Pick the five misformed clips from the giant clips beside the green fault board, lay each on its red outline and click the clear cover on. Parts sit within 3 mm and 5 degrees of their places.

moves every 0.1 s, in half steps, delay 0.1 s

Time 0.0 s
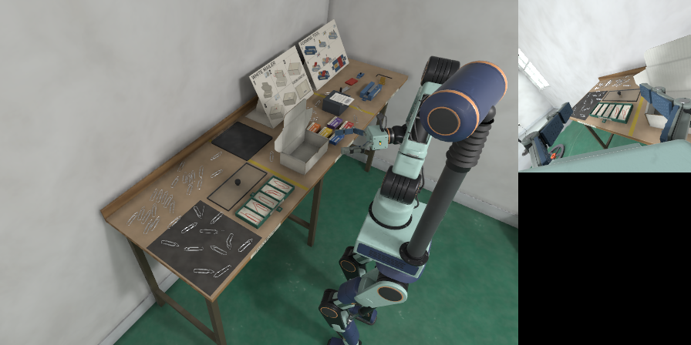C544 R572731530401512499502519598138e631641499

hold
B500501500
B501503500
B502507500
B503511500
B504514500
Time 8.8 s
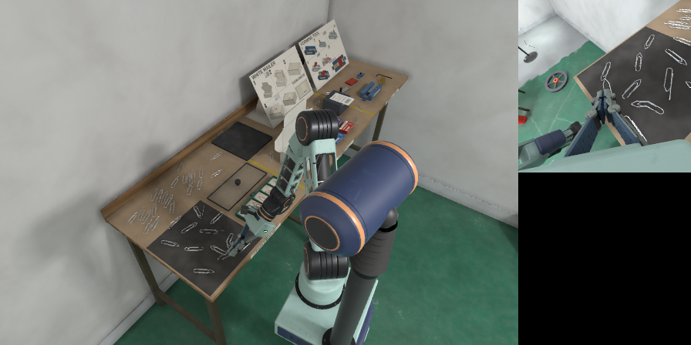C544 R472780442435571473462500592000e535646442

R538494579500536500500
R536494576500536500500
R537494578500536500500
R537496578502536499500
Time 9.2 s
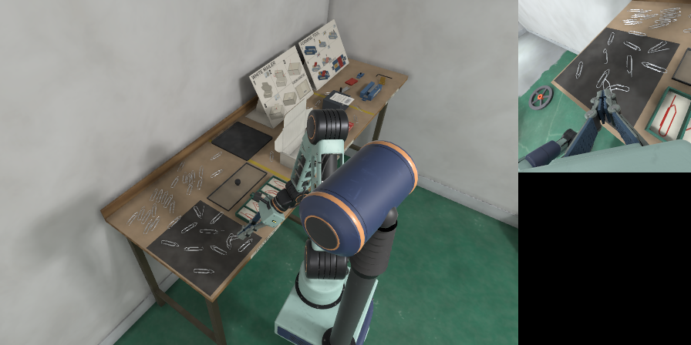C544 R480778459430571491488500599000e541645441

R537496578502536499500e527498497
R537498578500536500500e526502499
R539502577500536500500
R537502578500536500500
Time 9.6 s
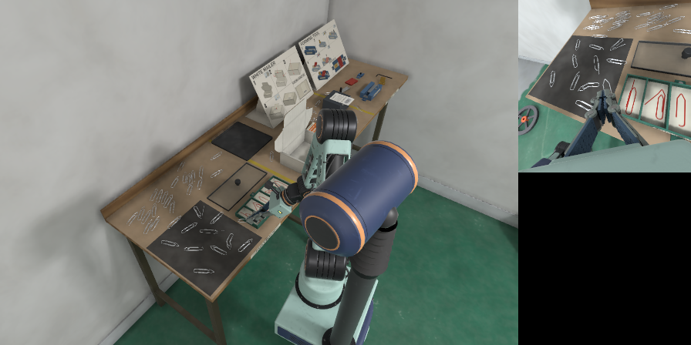C544 R489778476430571511516500599000e546646441

R537502578502538499500
R539504577502538499500
R538508575500536500500
R536510574500534500500
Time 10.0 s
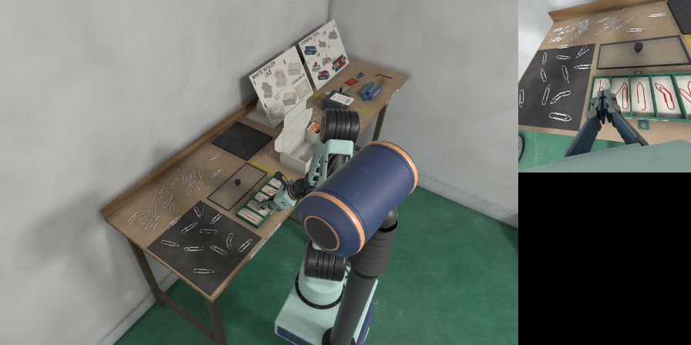C544 R498779493436571530542500591000e548647443

R532512567502532499500
R528510551501526497500
R517508534500518500500
R508504518
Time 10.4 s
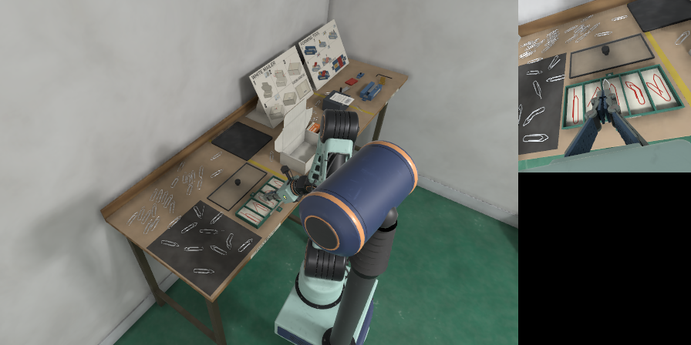C544 R504781505443571542559500581000e548649446

hold
hold
hold
hold
R499518498501502497500
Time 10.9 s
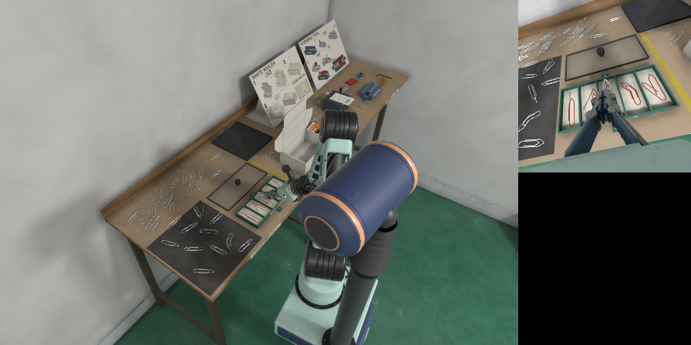C544 R504781505443570542560500580000e548650446

R501536497
R500536500e503524527
R501524502e506518519
R502512499
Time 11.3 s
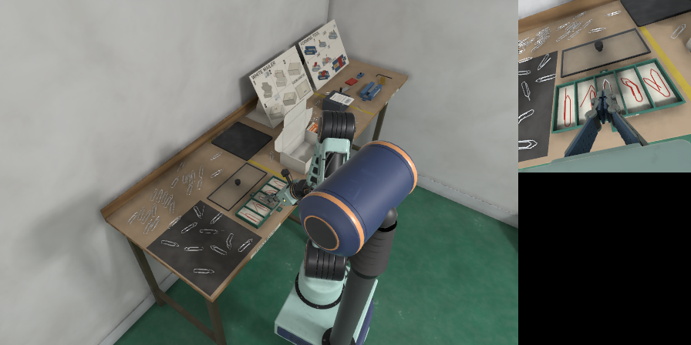C544 R504788505444571543560499580000e548654451

hold
hold
R500500500499502498510
R500500500499502498503
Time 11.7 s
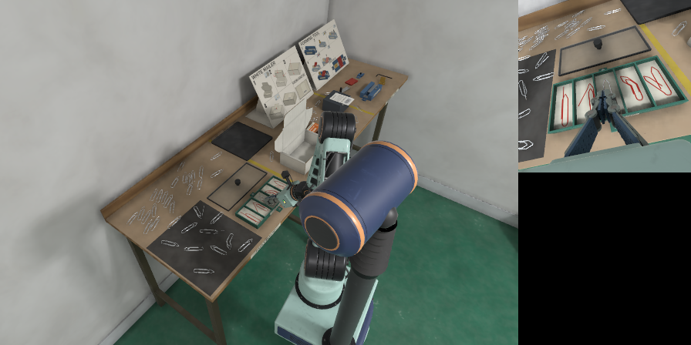C544 R504789505444571543561499580001e548654452

R498500501500500500500
R497500499
hold
hold
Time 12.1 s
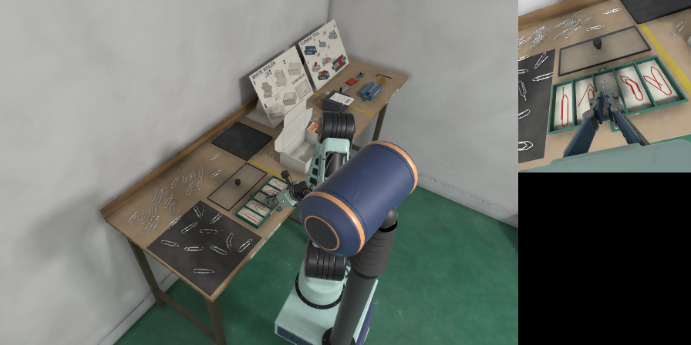C544 R504789505445571543561499579008e548654452

hold
hold
R499480498
R494458496499498498500
R475452483494492492500
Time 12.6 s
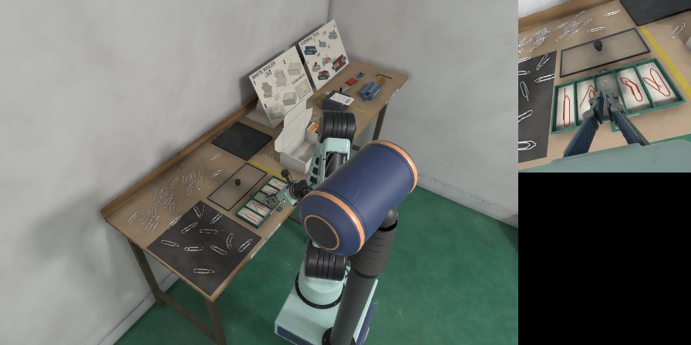C544 R503784505445571543560499580008e547651448

R456458470486484484500
R442472460484480479500
R438490456485478476500
R436500455486478473500
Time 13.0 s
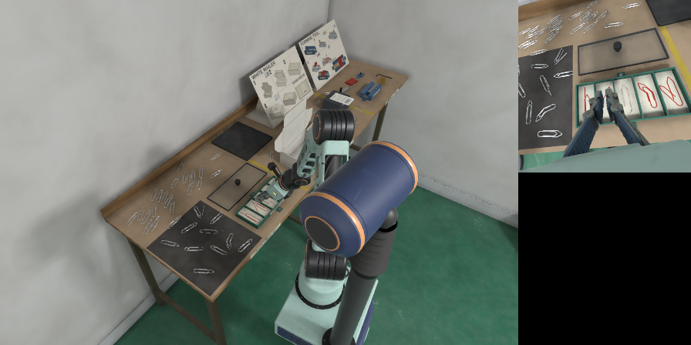C544 R492778497451583528549500587008e540643438

R434502455488478473500
R436504455488478473500
R436508455488478473500
R436510455489480472500
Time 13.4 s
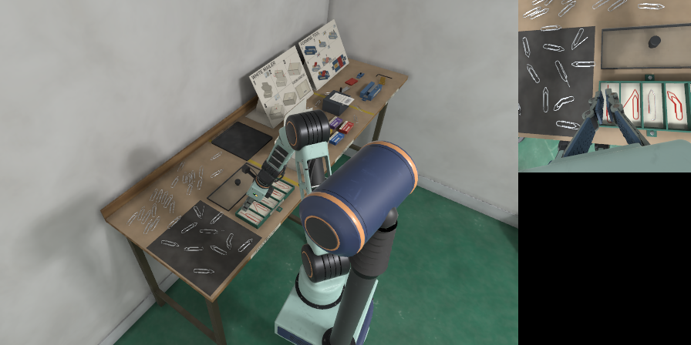C544 R477778487466593512533500594008e520642432

R437514454491480471500
R440514455493480470500
R443514458494480472500
R455512468495484480500
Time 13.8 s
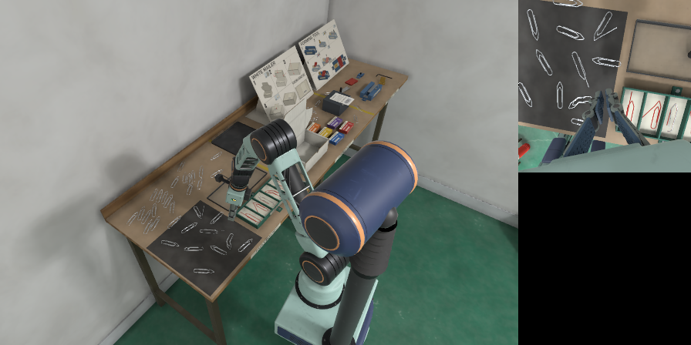C544 R464781478486599503518500598008e500646424

R470508478497490488500
R486504489499496494500
hold
hold
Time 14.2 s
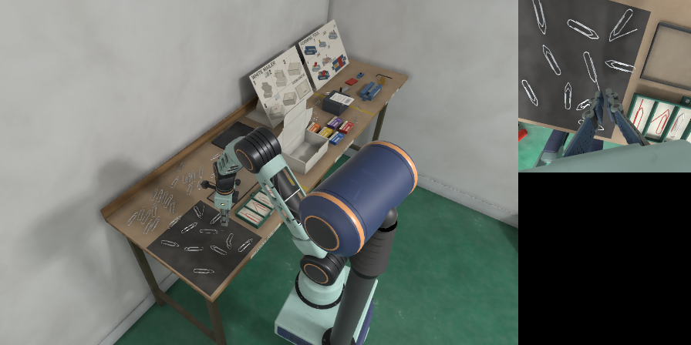C544 R459782475492600502514500599008e494648422

hold
R487512495498500501504
R475524487
R473536488
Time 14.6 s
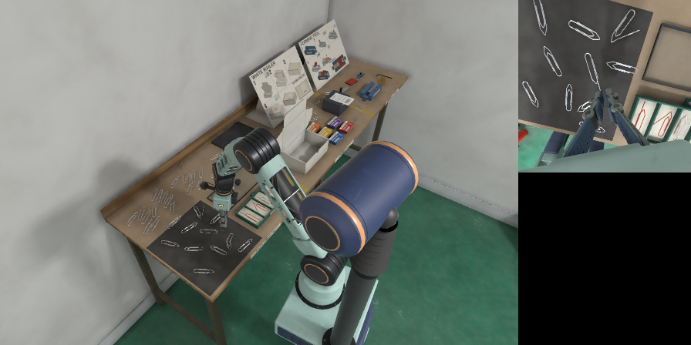C544 R457785474492600501514501599008e492650423

R478538490
R489532494
R497520497
R500510500
